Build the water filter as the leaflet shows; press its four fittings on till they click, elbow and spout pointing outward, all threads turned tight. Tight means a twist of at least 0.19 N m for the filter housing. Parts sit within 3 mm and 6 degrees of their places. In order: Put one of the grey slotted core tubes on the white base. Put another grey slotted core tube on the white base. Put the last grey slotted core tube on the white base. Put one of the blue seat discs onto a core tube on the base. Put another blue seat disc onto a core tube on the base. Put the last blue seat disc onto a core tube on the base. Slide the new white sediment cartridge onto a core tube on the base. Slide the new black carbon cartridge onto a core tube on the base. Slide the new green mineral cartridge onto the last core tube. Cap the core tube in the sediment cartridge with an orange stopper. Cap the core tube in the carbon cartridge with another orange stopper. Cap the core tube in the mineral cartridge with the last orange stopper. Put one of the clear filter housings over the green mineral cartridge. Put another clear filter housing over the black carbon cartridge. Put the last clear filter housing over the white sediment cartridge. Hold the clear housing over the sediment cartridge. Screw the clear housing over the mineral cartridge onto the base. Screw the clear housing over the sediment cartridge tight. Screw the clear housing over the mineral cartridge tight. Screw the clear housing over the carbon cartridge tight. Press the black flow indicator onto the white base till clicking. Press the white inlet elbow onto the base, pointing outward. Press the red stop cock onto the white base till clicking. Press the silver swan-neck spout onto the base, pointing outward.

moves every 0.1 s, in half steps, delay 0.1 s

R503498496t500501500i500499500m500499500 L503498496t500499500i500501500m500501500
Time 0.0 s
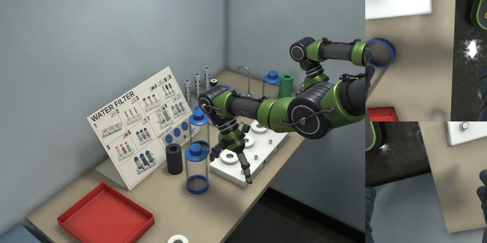C537 R610707537500600500435500576126t500425646i512574647m488574647e652620488 L527707464500600500565500424126t500575645i512426647m488426647e568620416

R502498498500498500500t500509500i500491500m500491500 L508496503500500498500t500491500i500509500m500509500
R500498498502494502500t500512500i500488500m500488500 L517496510501500494500t500488500i500512500m500512500
R498500502504484503500t500511500i500489500m500489500 L529498522501502492500t500489500i500511500m500511500
R496502503503474504500t500510499i500490499m500490499 L539504529501504490500t500489500i500511500m500511500
R495504507505460505500t500511500i500489500m500489500 L529518524508518499500t500489500i500511500m500511500
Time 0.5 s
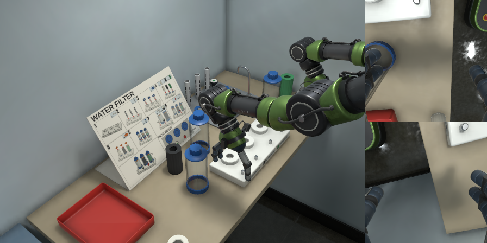C537 R610707537499600500433499574108t500437646i512562647m488562647e652620488 L529707466502600500565498424109t500564646i512438647m488438647e568618418

R493504509505448507500t500511500i500489500m500489500 L507538509519536511500t500489500i500511500m500511500
R491502509507436507500t500512500i500488500m500488500 L482556484527556524500t500496500i500503500m500503500
R489498507507426505500t500511500i500489500m500489500 L461564457530574534500t500482499i500514500m500514500
R490488503506420503500t500511500i500489500m500489500 L456548434524580533500t500498500i500502500m500502500
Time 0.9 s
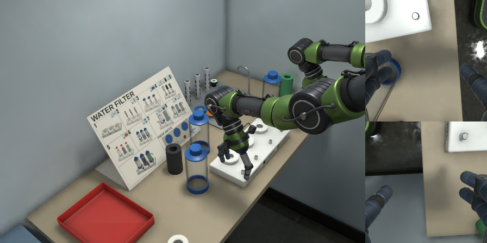C537 R609708539496600502417495555082t500450646i512549647m488549647e651621486 L530712469500600507553506415086t500552646i512449647m488449647e571621417

R492480499504416501500t500512500i500488500m500488500 L459520412514580528500t500482498i500515499m500515499
R493468495502414500500t500505500i500496500m500496500 L468480393500576516500t500505500i500497500m500497500
R495458489500414498500t500518496i500486498m500486498 L478444374487570504500
R498450486500414498500t500503499i500497499m500497499 L488416363478564495500i500493500m500493500
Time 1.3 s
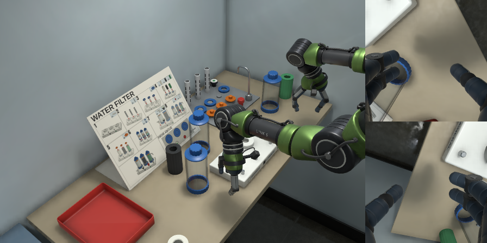C537 R607706539493600502401493514057t500463646i512537647m488537647e652625481 L524717458492598520511520403063t500539645i512459647m488459647e581635401

R500444482500414498500t500517496i500486497m500486497 L495402356475558489500
R503444480500418498500t500495502i500502501m500502501 L495396354477556489500
R504444482500422498500 L493398350483556492500
R504450484500430498500t500491502 L489404351488558498500
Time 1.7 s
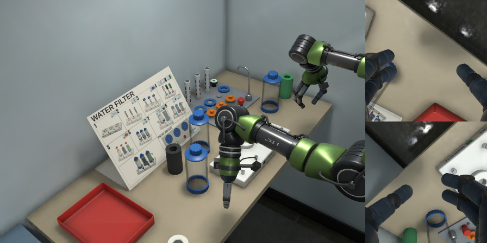C537 R606698537494600499405493468035t500475644i512527645m488527645e656631474 L522704437500599510479510403079t500548646i512452647m488452647e588641388

R502456486500438500500 L487410353492558503500
R502464488500448500500 L487422367495554505500
R501472490500458500500i500501500m500501500 L489432386497546504500
R503478492500468500500 L493448414497534504500
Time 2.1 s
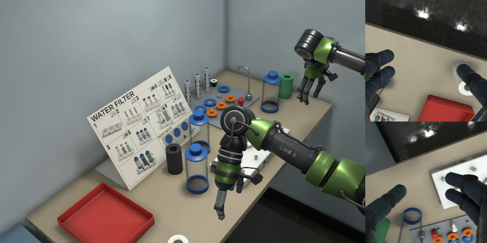C537 R606691535495600496422494437049t500466646i512532647m488532647e660635469 L519690414503600505450506414079t500549646i512452647m488452647e596645377

R503484494500478500500 L496462439498524502500
L499476464496514501500
R500494498500494500500
hold
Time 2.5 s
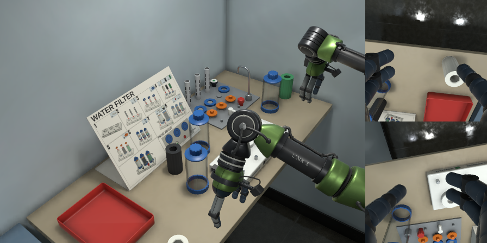C537 R606688534496600496432494427050t500466646i512533647m488533647e662636467 L518683403503600504437505423079t500549646i512452647m488452647e601646372

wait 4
R504498499 L504498499
hold
R504498499
hold
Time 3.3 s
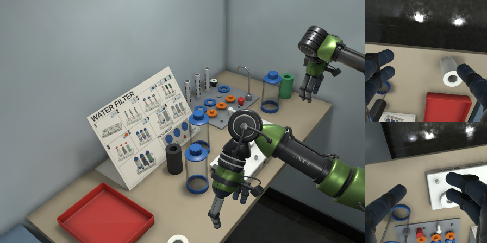C537 R606688534496600496433494426050t500466646i512533647m488533647e662637467 L518682402503600503436504423079t500549646i512452647m488452647e601646372

L502498498
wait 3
B504500501
B511499503
B519498505
B526498507
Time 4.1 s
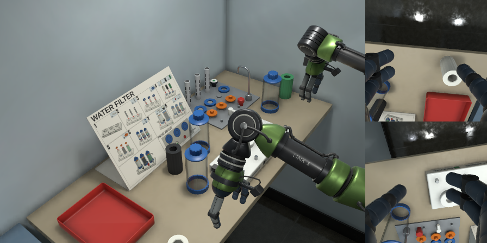C537 R605687534496600496433494426050t500466646i512533647m488533647e661637468 L518682402502600503436504423079t500549646i512452647m488452647e600646373

B533498509
B539497510
B544497512
B548497513
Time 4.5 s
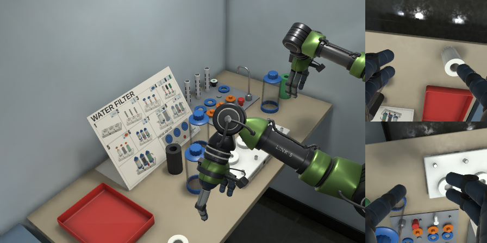C537 R593688544496600495435494424050t500466646i512533647m488533647e651636479 L509682410503600503438504422079t500549646i512452647m488452647e592646382

B552496514
B555496515
B557496516
B558496515
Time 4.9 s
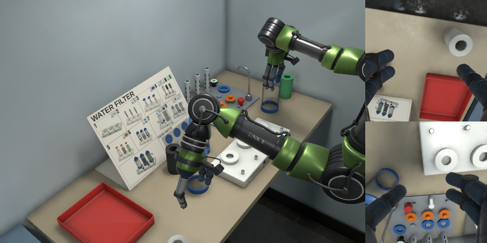C537 R574687558496600495438494422050t500466646i512533647m488533647e634636495 L495682420502600503441504419079t500549646i512452647m488452647e580646396

B558496515
B557496515
B555496515
B551496514
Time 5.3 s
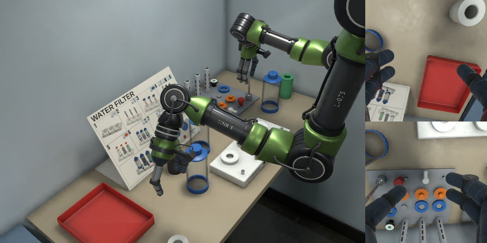C537 R552688573496600495442494419050t500466646i512533647m488533647e615637512 L479682432502600503445504417079t500549646i512452647m488452647e565646412

B547497513
B542497511
B537497510
B531498508
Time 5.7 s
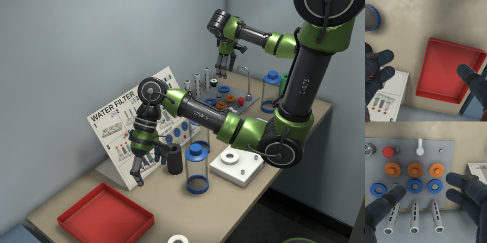C537 R533688585497600495445494417050t500466646i512533647m488533647e598637526 L466682441502600503448504415079t500549646i512452647m488452647e552646424

B524498506
B516499504
B509499503
hold
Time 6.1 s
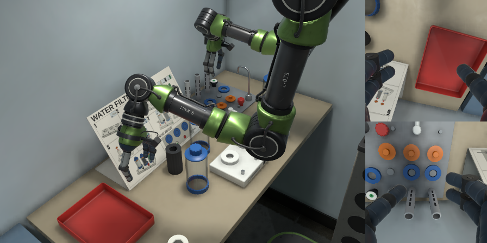C537 R522688591497600495446494416050t500466646i512533647m488533647e590637533 L458682446502600503450504414079t500549646i512452647m488452647e545647430

hold
hold
hold
hold
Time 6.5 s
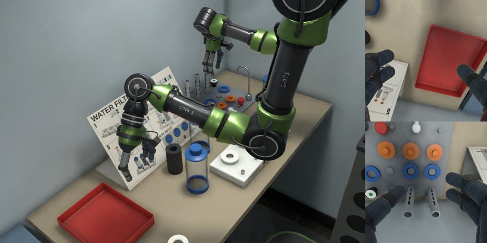C537 R522687590496600495447494416050t500466646i512533647m488533647e589637534 L458682445502600504450504413079t500549646i512452647m488452647e545646430

R500502502
R502508500e498508502 L502508500e498510500
R504524499e498524500 L504524499e498526500
R504542497e498542500 L504544497e500542500
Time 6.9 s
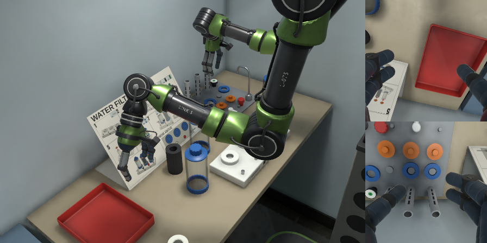C537 R522688591497600495447494416050t500466646i512533647m488533647e588637534 L457682446502600503450504413079t500549646i512452647m488452647e544647431

R504560499e498552502 L504560499e500552500
R502566498e498556502 L502564498e500556500
R502564500e498556502 L502564500e498558500
R502558500e498556502 L500558500e498558502
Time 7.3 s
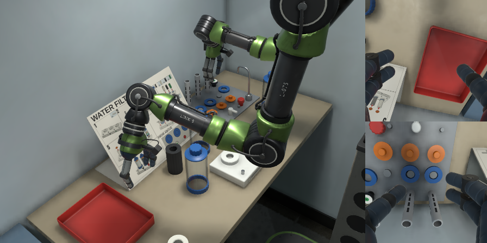C537 R522696591497600495447494416050t500466646i512533647m488533647e589644534 L458690446502600503450504413079t500549646i512452647m488452647e545654430

R502550500e498556502 L502552500e496558501
R502538498e498550502 L502538498e494552501
L502520498
hold
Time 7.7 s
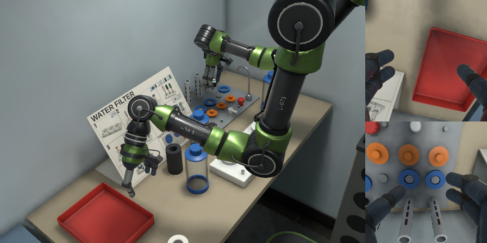C537 R522705591497600495447494416050t500466646i512533647m488533647e589653534 L458699446502600503450504413079t500549646i512452647m488452647e545663430

hold
hold
R497496510500496500500
R489492523500490500500
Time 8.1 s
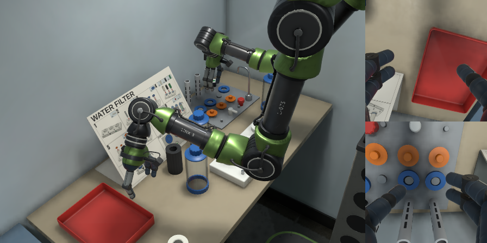C537 R522706591497600495447494416050t500466646i512533647m488533647e589655534 L458700446502600503450504413079t500549646i512452647m488452647e544665430

R474482547500480500500
R459476569500472500500
R446468592500462500500
R438468603502458500500
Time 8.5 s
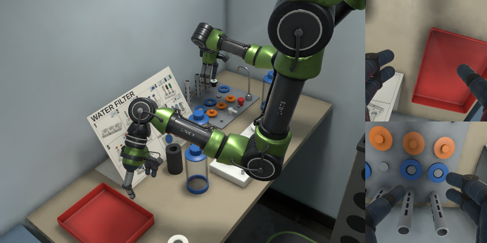C537 R517703598497600494456494410050t500466646i512533647m488533647e585652538 L458700446502600503450504413079t500549646i512452647m488452647e544665430

R441472597502458500500
R447482584502462502500
R460490561502470502500
R472496541500480502500
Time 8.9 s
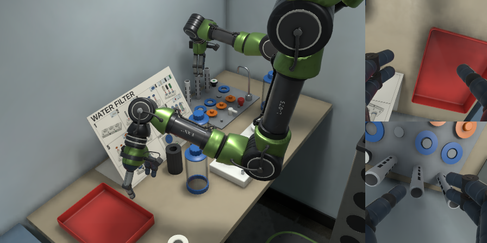C537 R508700613499600494476494403050t500466646i512533647m488533647e576643547 L458700446502600503450504413079t500549646i512452647m488452647e544665430

R485498522
hold
R500498502502498502500
hold
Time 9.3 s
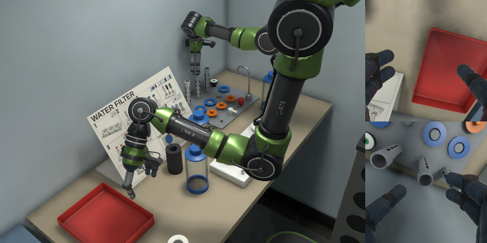C537 R505700617499600493483493402050t500466646i512533647m488533647e572638551 L458700446502600503450504413079t500549646i512452647m488452647e545665430

R502498498
hold
R502500500t500504500i500496500m500496500
R502512498t500505500i500495500m500495500
R502526498t500505500i500495500m500495500
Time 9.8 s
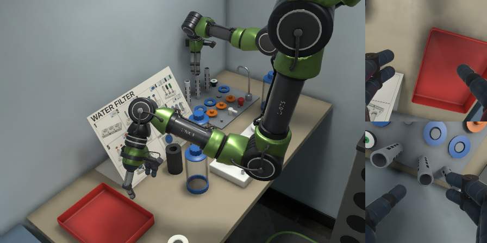C537 R505700617498600494483494402049t500466646i512532647m488532647e573638551 L458700446502600503450504413079t500549646i512452647m488452647e545665430

R502542498t500505500i500495500m500495500
R502550498500498500500t500505500i500495500m500495500
R502550498t500505500i500495500m500495500
R502544498t500505500i500495500m500495500
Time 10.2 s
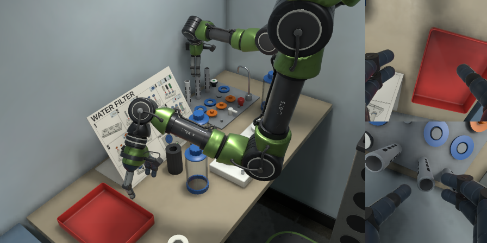C537 R505705617499600494483494402036t500473646i512526647m488526647e572638551 L458700446502600503450504413079t500549646i512452647m488452647e545665430

R502532498500500500500t500505500i500495500m500495500
R502520498t500505500i500495500m500495500
Rt500505500i500495500m500495500
Rt500505500i500495500m500495500
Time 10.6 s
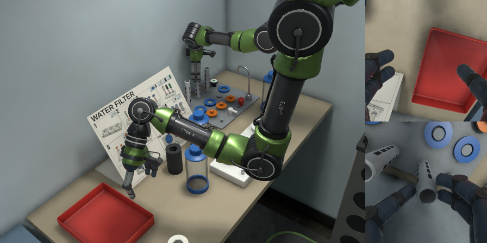C537 R505711617499600494484494402024t500479646i512520647m488520647e571636552 L458700446502600503450504413079t500549646i512452647m488452647e545665430

Rt500505500i500495500m500495500
Rt500501500i500499500m500499500
Rt500508497i500494498m500494498
Rt500516493i500488495m500488495
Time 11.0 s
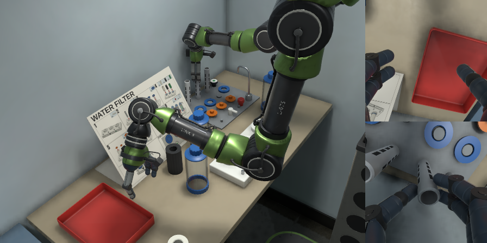C537 R505712617499600494484494402018t500482646i512517647m488517647e571636552 L458700446502600503450504413079t500549646i512452647m488452647e545665430

Rt500522490i500483493m500483493
Rt500520490i500483493
Ri500482493
hold
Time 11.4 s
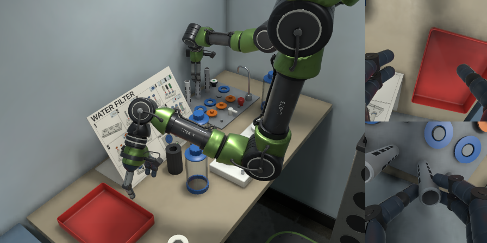C537 R505712617499600494484494402014t500485644i512517647m488515646e571636552 L458700446502600503450504413079t500549646i512452647m488452647e545665430

Rt500519492
hold
R502496500
R502484500
R502468500
R504448499
R505434493
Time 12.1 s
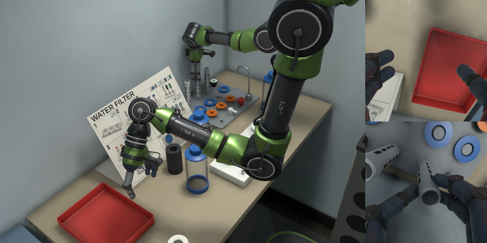C537 R505710617499600494484494402014t500485645i512516647m488515646e571637552 L458700446502600503450504413079t500549646i512452647m488452647e545665430

R510440471500494500500
R514454441500490500500
R521470400498482498500
R528478362498476498500
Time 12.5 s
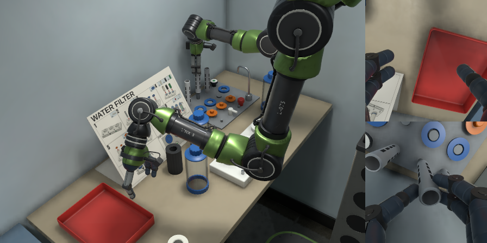C537 R506701614499600494486494401014t500485645i512516647m488515646e574641549 L458700446502600503450504413079t500549646i512452647m488452647e545665430

R533482337498470498500
R537484325498468500500
R540486320498466500500
R542486320498466500500
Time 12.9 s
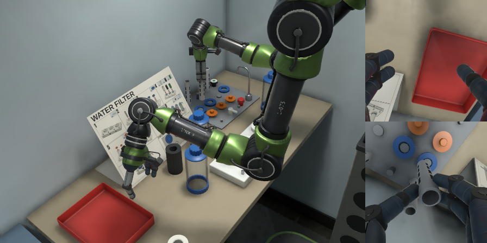C537 R510698591500600494500494400014t500485645i512516647m488515646e584653535 L458700446502600503450504413079t500549646i512452647m488452647e545665430

R542486318496466499500
R542486318496464497500
R542486318496464497500
R544486318496464497500
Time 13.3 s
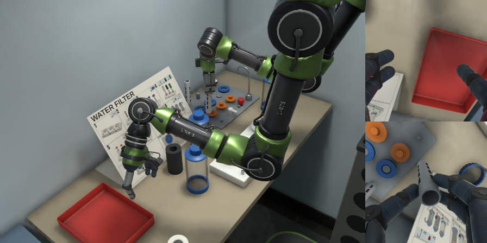C537 R516696563501600494518493402014t500485645i512516647m488515646e597660522 L458700446502600503450504413079t500549646i512452647m488452647e544665430

R544488320496464499500
R546490320496464499500
R545498326496464499500
R542504334496464497500
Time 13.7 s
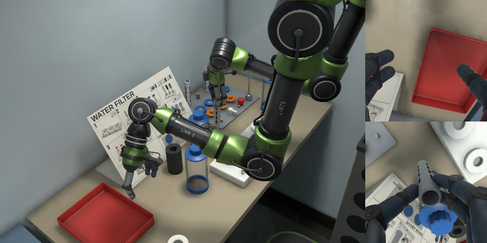C537 R522694535503600493537492407014t500485645i512516647m488515646e608664514 L458700446502600503450504413079t500549646i512452647m488452647e544665430

R537512356496468497500
R532516379496472497500
R524518412498480500500
R516516440498486500500
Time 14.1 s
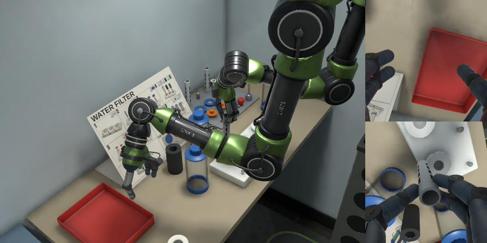C537 R528695511505600493552491415014t500485645i512516647m488515646e615665510 L458700446502600503450504413079t500549646i512452647m488452647e544665431

R510510467
hold
Rt500518492i500481492
R502500498
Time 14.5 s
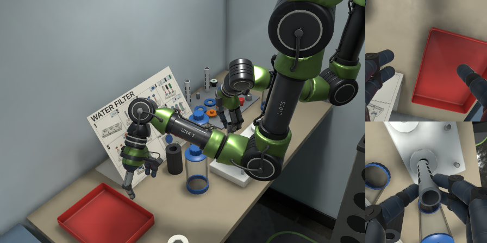C537 R530697504506600493557491419014t500485645i512516647m488515646e617665510 L458700446502600503450504413079t500549646i512452647m488452647e544665431

hold
hold
R502506498
R504514497500500502500
R504522497
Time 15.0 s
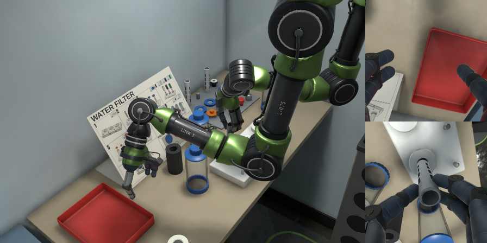C537 R529698504506600493557490419014t500485645i512516647m488515646e617665510 L458700446502600503450504413079t500549646i512452647m488452647e544665431

R504524497
R502526498
R502526498
R502524500
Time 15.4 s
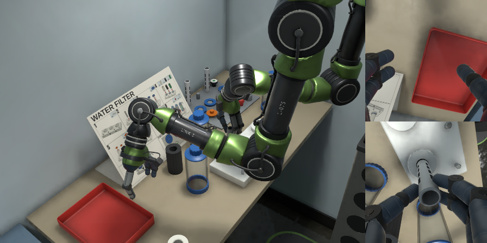C537 R530702503506600493557491419014t500485645i512516647m488515646e619665510 L458700446502600503450504413079t500549646i512452647m488452647e544665431

R502520500
R504514501
R504508501
hold
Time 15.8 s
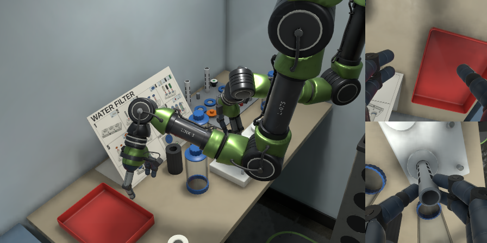C537 R530705503506600493557491419014t500485645i512516647m488515646e619665510 L458700446502600503450504413079t500549646i512452647m488452647e544665431

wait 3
R502498500t500509497i500490497m500492497
Rt500500501i500499500m500499500
R502496500t500499500i500501500m500501500
R502492500t500498499i500503500m500503500
R502482500t500497499i500504500m500504500
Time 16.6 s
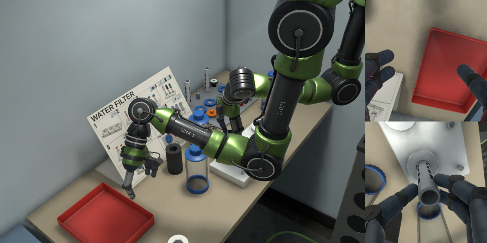C537 R530705503505600493557491419018t500482645i512518647m488517647e620665510 L458700446502600503450504413079t500549646i512452647m488452647e544665431

R502468500t500492500i500508500m500508500
R501448506t500485501i500514500m500515500
R496436518500504500500
R483436552500512500500
